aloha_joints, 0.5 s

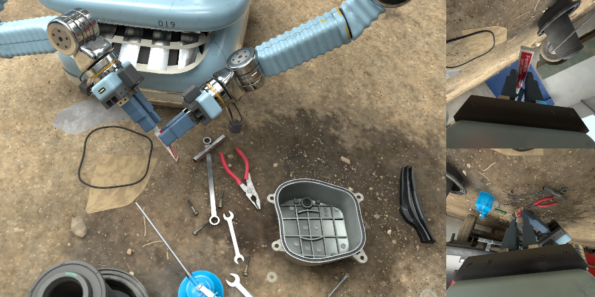R joints 54 118 65 131 34 -64 173, 410 99 169, 36 67 -65, -92 14 -37, 13. L joints 81 83 37 132 119 26 69, 423 131 142, 71 -65 -27, 62 40 67, 21. Torso joints 20. Camera 880 337 844, -54 -10 -84, -18 98 0
[1.410, 1.443, 0.639, 2.309, 2.078, 0.446, 1.199, 0.22, 0.934, 2.054, 1.135, 2.283, 0.585, -1.121, 3.011, 0.14, 0.020]

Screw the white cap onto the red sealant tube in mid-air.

[1.407, 1.441, 0.638, 2.311, 2.087, 0.455, 1.195, 0.19, 0.928, 2.049, 1.137, 2.282, 0.593, -1.125, 3.005, 0.25, 0.020]
